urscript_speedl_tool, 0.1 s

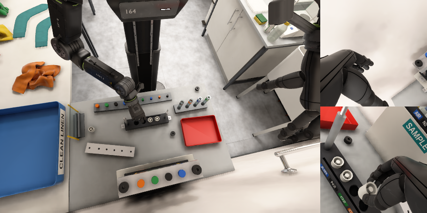R -48 732 227, 1 100 -2, 52 -2 -85, 18, tips 13 24 104, 20 55 105, 4 54 105, -8 34 48, -18 34 44. L 229 234 91, 0 100 0, -20 0 98, 81, tips 13 10 103, 18 -89 104, 3 -90 105, -11 -90 102, -24 -88 86. Base. Camera 829, 7 93 36, 100 -8 0

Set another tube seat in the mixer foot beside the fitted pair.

speedl(in_tool([-0.001, 0.011, 0.090, 0.00, 0.00, 0.00]), a=5) # right
rq_move(243) # right
set_thumb([0.000, 0.000, 0.000]) # right
set_index([0.000, 0.000, 0.000]) # right
set_middle([0.000, 0.000, 0.000]) # right
set_ring([0.000, 0.000, 0.000]) # right
set_little([0.000, 0.000, 0.000]) # right
speedl(in_tool([0.000, 0.000, 0.000, 0.00, 0.00, 0.00]), a=5) # left
rq_move(0) # left
set_thumb([0.000, 0.000, 0.000]) # left
set_index([0.000, 0.000, 0.000]) # left
set_middle([0.000, 0.000, 0.000]) # left
set_ring([0.000, 0.000, 0.000]) # left
set_little([0.000, 0.000, 0.000]) # left
set_base([0.000, 0.000, 0.00])
